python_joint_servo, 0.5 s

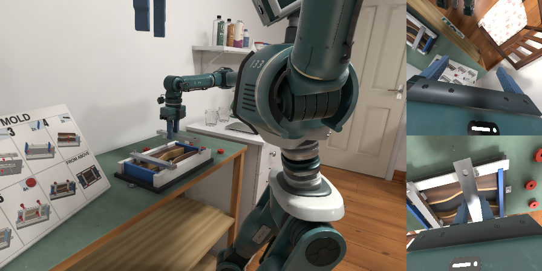R joints 73 70 -79 120 -98 88 79, 379 -300 953, 0 0 -100, -49 -87 0, 26. L joints -11 136 47 101 -38 103 -138, 332 252 1308, 0 0 -100, 0 100 0, 110. Torso joints 430. Base. Camera 223 721 1262, 3 -96 -28, -100 -4 4
right.servo_j([1.273, 1.228, -1.383, 2.096, -1.702, 1.539, 1.377])
right.gripper.move(0.026)
left.servo_j([-0.190, 2.375, 0.819, 1.757, -0.670, 1.804, -2.417])
left.gripper.move(0.110)
torso.move(0.430)
base.move(0.000, 0.000, 0.000)

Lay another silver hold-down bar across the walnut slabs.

right.servo_j([1.260, 1.235, -1.386, 2.104, -1.711, 1.524, 1.379])
right.gripper.move(0.000)
left.servo_j([-0.190, 2.374, 0.819, 1.758, -0.669, 1.804, -2.416])
